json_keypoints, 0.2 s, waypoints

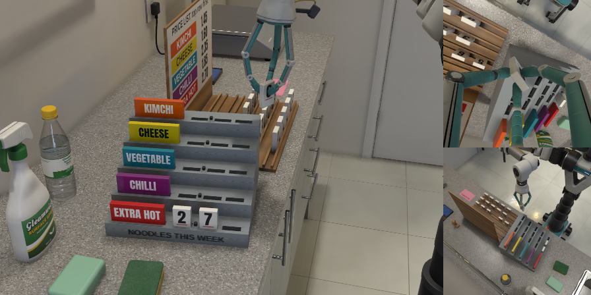R 425 -202 232, 8 12 -99, 4 99 12, 16, tips 0 -15 199, 12 6 200, -13 8 200. Base. Camera 227 921 728, 22 -84 -49, -97 -26 0
{"arm": {"points": [415.8, -215.8, 350.3, 424.4, -219.8, 229.3, 426.0, -183.7, 233.7], "thumb": [0.0, -15.3, 199.0], "index": [12.1, 6.4, 199.6], "middle": [-12.8, 7.5, 199.6]}, "base": [0.0, 0.0, 0.000]}

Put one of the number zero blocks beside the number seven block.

{"arm": {"points": [415.5, -162.3, 342.7, 424.4, -160.4, 222.6, 429.5, -139.3, 225.3], "thumb": [0.0, -12.6, 198.7], "index": [3.9, 1.7, 196.6], "middle": [-8.0, 7.5, 198.6]}, "base": [0.1, 0.2, 0.000]}
